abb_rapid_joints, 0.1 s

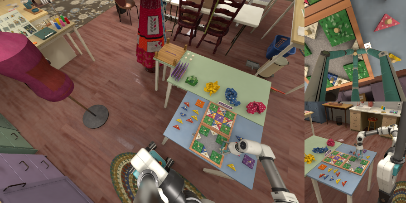R joints 99 65 -111 96 -90 73 -20, 518 -343 31, 0 0 -100, -63 -77 0, 8, tips 0 -11 199, 9 6 199, -8 5 199. Torso joints 331. Base. Camera 86 33 1038, 33 32 -89, 68 -73 -1
MoveAbsJ [98.6,65.2,-111.0,95.8,-89.9,73.5,-20.4], vmax, fine, tool0;
g_MoveTo 8.3;
Set_thumb [0.0,-11.1,199.1];
Set_index [9.4,5.6,198.8];
Set_middle [-7.9,5.5,198.9];
Set_torso [330.6];
Set_base [0.0,0.0,0.0];

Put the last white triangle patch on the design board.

MoveAbsJ [98.5,65.2,-111.0,95.8,-90.0,73.3,-20.5], vmax, fine, tool0;
g_MoveTo 0.0;
Set_thumb [0.0,-6.9,197.9];
Set_index [3.9,2.7,196.6];
Set_middle [-2.5,2.6,196.9];
